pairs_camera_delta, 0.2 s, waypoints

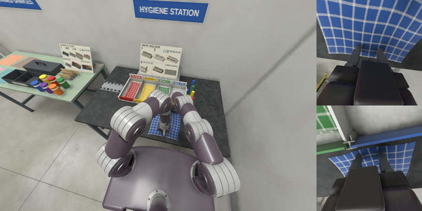R 88 71 1001, 0 58 81, 97 19 -14, 50. L 45 227 888, 0 58 81, 97 19 -14, 50. Base. Camera 865, 0 -58 -82

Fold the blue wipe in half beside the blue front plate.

R: position x=+0 y=+2 z=+3 rotation rx=-0.3 ry=+0.1 rz=+0.1 | L: position x=+0 y=+2 z=+2 rotation rx=+0.1 ry=-0.2 rz=+0.1 | base forward=+0 left=+0 turn_left=+0.0
